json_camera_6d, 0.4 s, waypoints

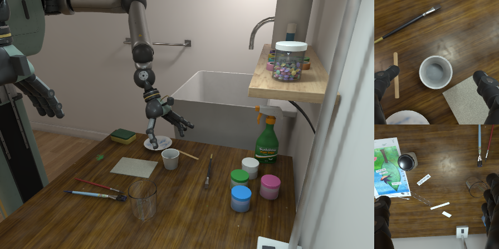R -315 1 482, 1 89 45, 31 -43 85, 126, tips 0 -75 145, 23 74 147, 0 74 147, -23 74 147. L -65 50 913, 37 93 2, -73 30 -62, 103, tips 0 61 145, 23 -100 131, 0 -60 147, -23 -100 131. Camera 567, -1 -89 -45
{"right": {"position": [-0.315, 0.001, 0.482], "rotation": [-0.949, -0.129, 0.286, 0.314, -0.429, 0.847], "gripper": 0.126, "thumb": [0.000, -0.075, 0.145], "index": [0.023, 0.074, 0.147], "middle": [0.000, 0.074, 0.147], "ring": [-0.023, 0.074, 0.147]}, "left": {"position": [-0.065, 0.050, 0.913], "rotation": [0.577, -0.215, -0.788, -0.728, 0.301, -0.616], "gripper": 0.103, "thumb": [0.000, 0.061, 0.145], "index": [0.023, -0.100, 0.131], "middle": [0.000, -0.060, 0.147], "ring": [-0.023, -0.100, 0.131]}}

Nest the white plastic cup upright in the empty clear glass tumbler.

{"right": {"position": [-0.315, 0.000, 0.482], "rotation": [-0.949, -0.129, 0.287, 0.314, -0.428, 0.847], "gripper": 0.126, "thumb": [0.000, -0.075, 0.145], "index": [0.023, 0.074, 0.147], "middle": [0.000, 0.074, 0.147], "ring": [-0.023, 0.074, 0.147]}, "left": {"position": [-0.064, 0.060, 0.916], "rotation": [0.533, -0.246, -0.810, -0.746, 0.315, -0.587], "gripper": 0.104, "thumb": [0.000, 0.062, 0.145], "index": [0.023, -0.104, 0.128], "middle": [0.000, -0.061, 0.147], "ring": [-0.023, -0.104, 0.128]}}
